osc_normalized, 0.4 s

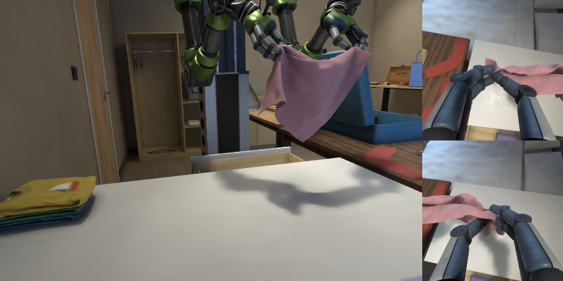R 604 -130 1197, 70 4 -71, 11 -99 5, 0, tips 0 -5 146, 12 3 148, -12 3 146. L 623 105 1196, 67 -5 -74, -5 -100 2, 0, tips 0 6 144, 12 -5 146, -12 -2 147. Base. Camera 1226 -517 1149, -92 30 -24, 32 95 -4

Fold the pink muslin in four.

[0.000, 0.000, 0.000, 0.000, 0.000, 0.000, 1.00, 0.000, 0.000, 0.000, 0.000, 0.000, 0.000, 0.000, 0.000, 0.000, 0.000, 0.000, 0.000, 0.000, 0.000, 0.000, 1.00, 0.000, 0.000, 0.000, 0.000, 0.000, 0.000, 0.000, 0.000, 0.000, 0.000, 0.000, 0.000]
